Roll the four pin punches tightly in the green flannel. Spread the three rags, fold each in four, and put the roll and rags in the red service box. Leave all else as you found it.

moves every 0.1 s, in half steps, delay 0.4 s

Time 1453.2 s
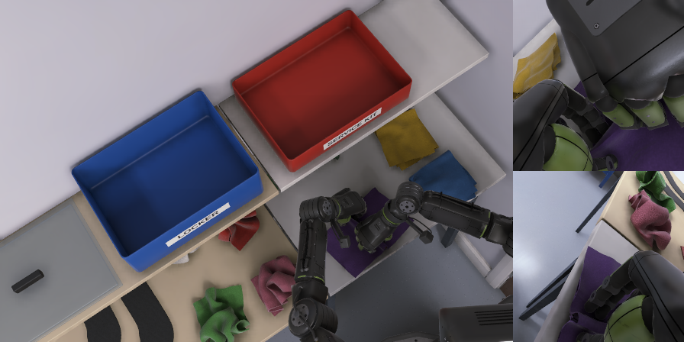C567 R534978385499600500415499447020t515515624i521549625m504549626r487547622l472554610e622932373 L520977408500600500416500446020t515478624i521442625m504444625r488453621l472451609e493912325

Rt503529489i496486493 Li500504500m500504500
Rt503529489 Li500504499m500504500
Rt503530488i498484492 Li500504499
Lt500488499m500500499
Lt501476495i499508497m500502498
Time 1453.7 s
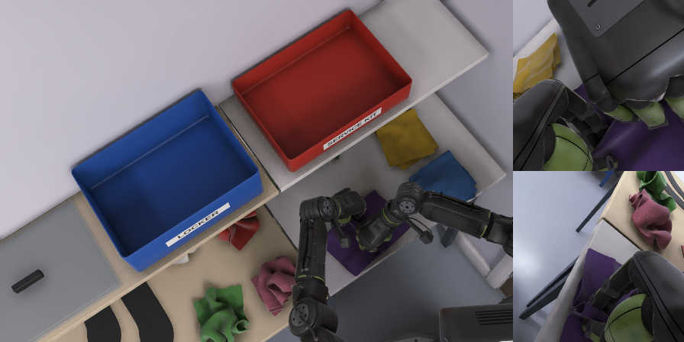C567 R534979385499600500415500447000t515531623i521545624m505547625r487547622l473549610e622932373 L520977408500600500416500446014t515478624i521448625m504450625r488453621l473452609e493912325

Lt503465488i498514493m500506496
L497504496t503469488i498516493m500508497
Lt503471488
Lt503470487i498517492m502507497
R502504497 Lt503469487i498518491
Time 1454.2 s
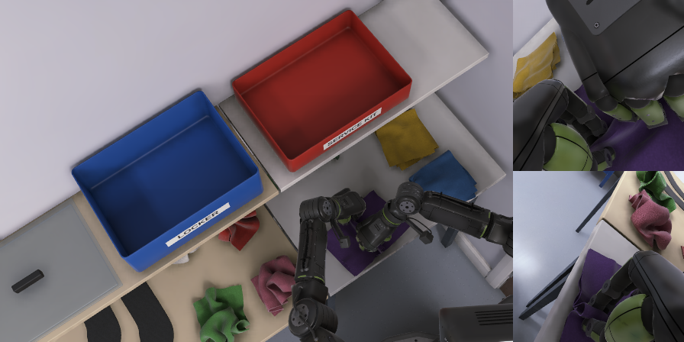C567 R534979385499600500415499447000t515531623i521545624m505546625r487547622l473549610e622932373 L520977407500600500416500446002t516470624i521452625m504453624r488453621l473452609e493912324

hold
L497502496t503468486
hold
hold
L497504496
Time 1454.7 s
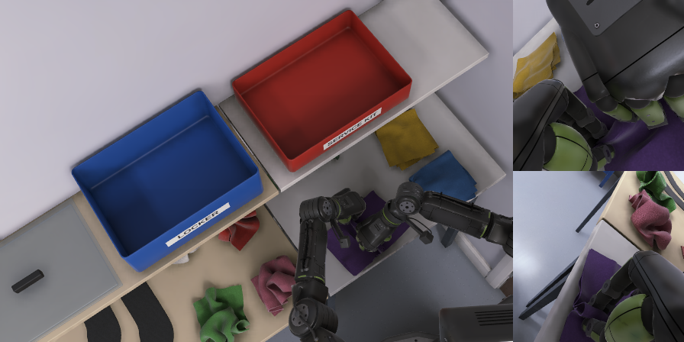C567 R534979385499600500416499447000t515531623i521546624m505546625r487547622l473549610e622932373 L520977407500600500416500446000t516467624i521453625m505455624r488453621l473452609e493912325

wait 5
R502502497 L498502495
hold
R501504498 L497504496
hold
hold
R502502497
hold
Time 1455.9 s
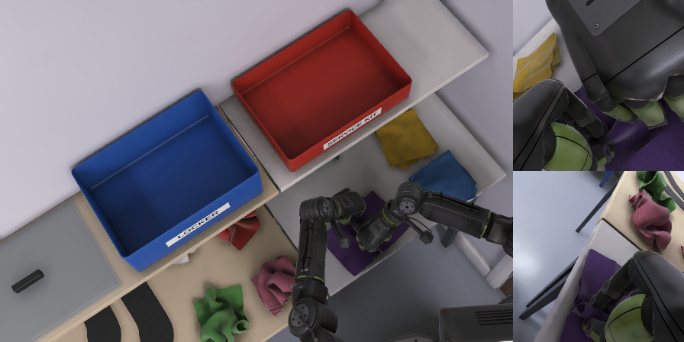C567 R534979385499600500416499447000t515531623i521546624m505546625r487547622l473549610e622932373 L520977407500600500415500447000t516467624i521453625m505455624r488453621l473452609e492912324

L497502496
R502504497
hold
hold
L497504496
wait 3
R503494499 L498494495
R503484502499502497500 L499484493500502500500
R503472502 L500472496
R504462500500500500500 L502462497501500498500
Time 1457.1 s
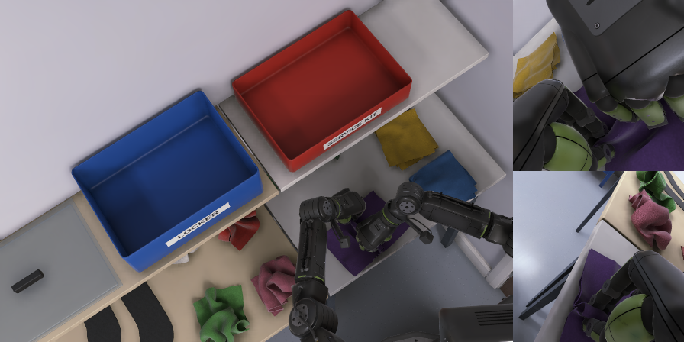C567 R534979385499600500415499447000t515531623i521546624m505546625r487547622l473549610e622932373 L520977407500600500416500446000t516467624i521453625m505455624r488453621l473452609e493912325

R505458498500498500500 L502458497500498500500
R505458498 L501458498500496500500
R505460498500498500500 L503458499
R504462500500496500500 L503460499500498500500
R504468500 L503468499
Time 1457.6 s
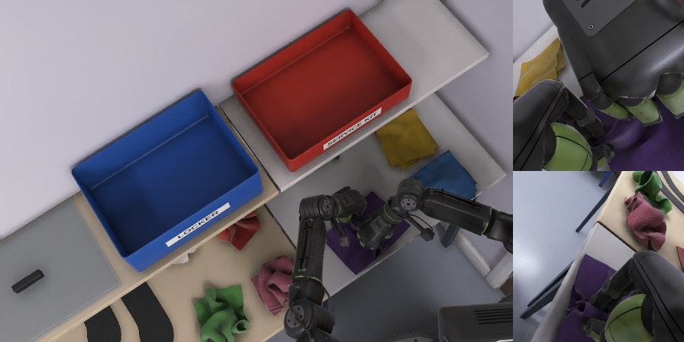C567 R534974386500600500415500447000t515531623i521546624m505546625r487547622l473549610e622931375 L521972407500600500415500447000t517466624i521452625m505455624r488453621l473452609e490912323

R503476499 L501476498
R501488498 L500486496
hold
hold
hold
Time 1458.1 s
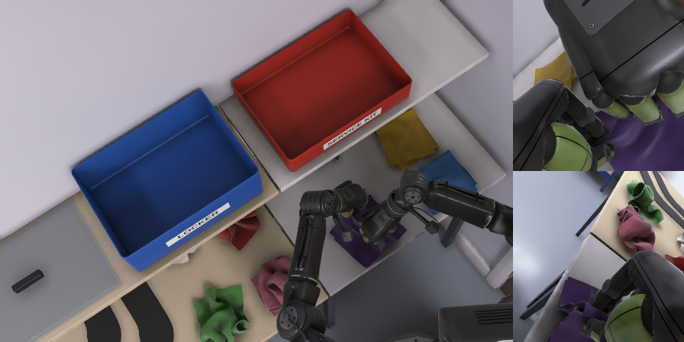C567 R536963386500600500417500445000t515531623i521546624m505546625r487547622l473549610e623928378 L521962407500600500416500445000t517466624i521452625m505455624r488453621l473452609e486909323

hold
R502480497503498499500 L502482497500496500500
R503462495504496497500 L505462496500494500500
R507446495505494496500 L506446494501494498500
R511440492504490493500 L508440491501492498500e477480496
R514444492505488491500 L505444487501488498500
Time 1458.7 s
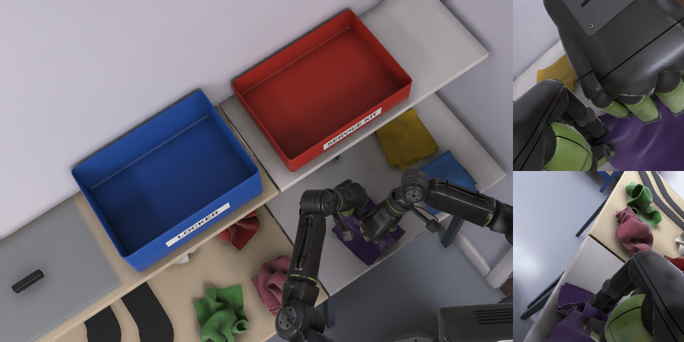C567 R536962386500600499417500445000t515531623i521546624m505546625r487547622l473549610e623928379 L522961407500600500416500445000t517466624i521452625m505455624r488453621l473452609e485909323

R515458490507484492500 L503456483501484498500
R516474488507480492500 L503472479504480497500
R517484486507478492500 L503484474505476496500
R517492486507476492500 L500492470505474496500
R518496485507474492500 L500496470505474496500
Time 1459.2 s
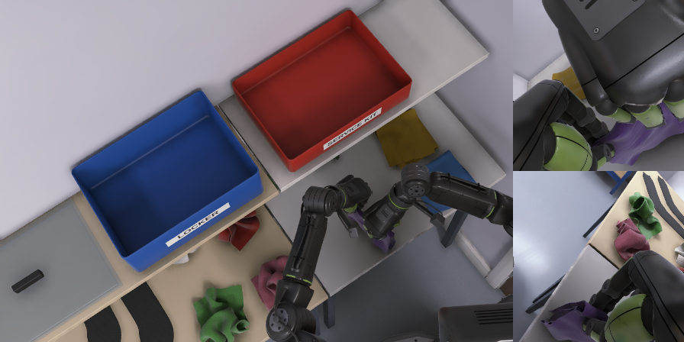C567 R539949386505600504421506439000t515531623i521546624m505546625r487547622l473549610e621923384 L523948406501600500421501439000t517466624i521452625m505455624r488453621l473452609e480905321

R517496486507472492500 L501498469505474496500
R518498487508472493500 L502498467505472496500
R518496487508474493500e500484512 L504496468506472497500
R518496487508474493500e504474518 L503496470506474497500
R517496486510474494500e503478515 L504496468506474497500
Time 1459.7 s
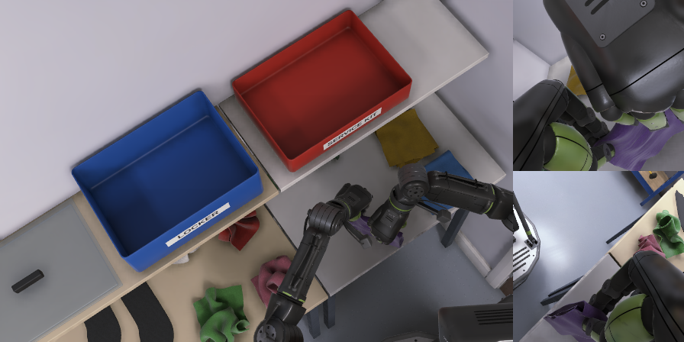C567 R543945383510599512437515424000t515531623i521546624m505546625r487547622l473549610e620919387 L524944399504600505436506423000t517466624i521452625m505455624r488453621l473452609e473908313

R516498488509474496500e503478515 L504498468506474497500
R516498488509474496500e505474516 L507498467506472497500
R516498488509476496500e503482511 L506498469505474498500
R511498492504486497500 L504498481504484500500
hold
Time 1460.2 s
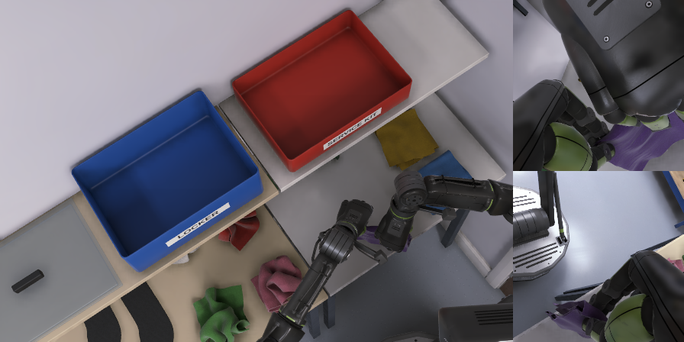C567 R548945381510597523460525412000t516531623i521546624m505546625r487547622l473549610e620914390 L526944391506599512458513410000t517466624i522452625m505455624r488453621l473452609e470915303

R500498500500500500500
R500498500 L498498499
hold
L499498497
R502498497501498498500 L500500496502498501500
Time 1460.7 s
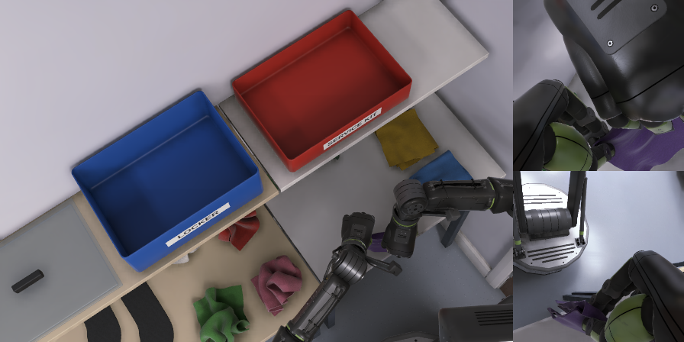C567 R551945379508595530476531408000t516531623i521546624m505546625r487547622l473549610e620911393 L527944386505598517475518405000t517466624i522452625m505455624r488453621l473452609e471920297

R507500495505490498500e504486509 L503502483504490500500
R514504492507480499500e509476512 L505504471506482501500
R518504489508476498500e509484509 L511504465506476501500
R518504489510474499500 L511504465507472499500
R517504491510474499500 L511506465509472500500
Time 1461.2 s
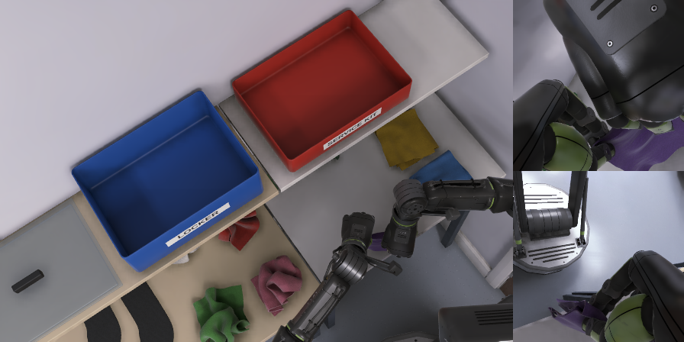C567 R551945379508595530477531408000t516531623i521546624m505546625r487547622l473549610e620911393 L527944386505598518476518405000t517466624i522452625m505455624r488453621l473452609e471920297

R517504491509474500500 L512504466508472502500
R515504490509474500500e508486507 L512506466508472502500
R515506490507474499500e506476510 L513508464508474502500
R514508492507474499500e508484507 L513510464508474502500
R512514491506476501500 L513516468507474504500
